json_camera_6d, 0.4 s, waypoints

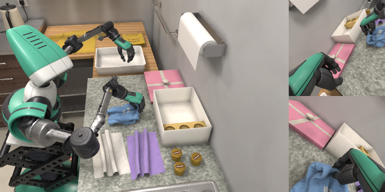R -30 65 1242, 17 74 65, 97 -22 -1, 0, tips 15 36 125, 22 51 126, 4 50 126, -12 47 122, -28 49 109. L -109 -220 1393, 11 80 59, -88 -19 43, 16, tips 15 -31 125, 21 -62 126, 4 -62 126, -13 -63 122, -27 -65 110. Base. Camera 890, 0 -77 -64
{"right": {"position": [-0.030, 0.065, 1.242], "rotation": [-0.141, -0.635, 0.759, 0.975, -0.224, -0.006], "gripper": 0.000, "thumb": [0.015, 0.036, 0.125], "index": [0.022, 0.051, 0.126], "middle": [0.004, 0.050, 0.126], "ring": [-0.012, 0.047, 0.122], "little": [-0.028, 0.049, 0.109]}, "left": {"position": [-0.109, -0.220, 1.393], "rotation": [-0.458, 0.566, -0.686, -0.882, -0.192, 0.430], "gripper": 0.016, "thumb": [0.015, -0.031, 0.125], "index": [0.021, -0.062, 0.126], "middle": [0.004, -0.062, 0.126], "ring": [-0.013, -0.063, 0.122], "little": [-0.027, -0.065, 0.110]}, "base": [0.000, 0.000, 0.000]}

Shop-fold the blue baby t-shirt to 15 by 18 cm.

{"right": {"position": [-0.017, 0.069, 1.247], "rotation": [-0.141, -0.636, 0.759, 0.974, -0.225, -0.008], "gripper": 0.000, "thumb": [0.018, 0.060, 0.115], "index": [0.020, 0.037, 0.120], "middle": [0.005, 0.041, 0.122], "ring": [-0.012, 0.048, 0.122], "little": [-0.028, 0.049, 0.109]}, "left": {"position": [-0.109, -0.220, 1.393], "rotation": [-0.458, 0.566, -0.686, -0.882, -0.192, 0.430], "gripper": 0.016, "thumb": [0.015, -0.031, 0.125], "index": [0.021, -0.062, 0.125], "middle": [0.004, -0.063, 0.126], "ring": [-0.013, -0.062, 0.122], "little": [-0.027, -0.065, 0.110]}, "base": [0.000, 0.000, 0.000]}
